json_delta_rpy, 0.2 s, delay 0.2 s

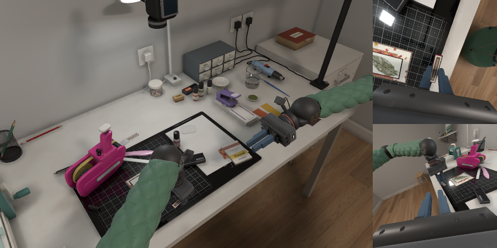R 601 74 205, 13 95 -27, 98 -17 -13, 16. L 660 309 70, 1 -20 -98, -100 -10 1, 17. Camera 229 610 846, 60 -45 -66, -61 -79 -1

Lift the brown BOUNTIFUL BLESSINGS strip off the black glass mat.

{"right": {"position": {"x": -0.4, "y": 20.7, "z": -6.0}, "rotation": {"roll": 2.2, "pitch": -2.3, "yaw": 2.5}}, "left": {"position": {"x": -10.4, "y": -13.0, "z": 15.8}, "rotation": {"roll": -7.4, "pitch": -0.4, "yaw": -0.5}, "grip": 0.08}}
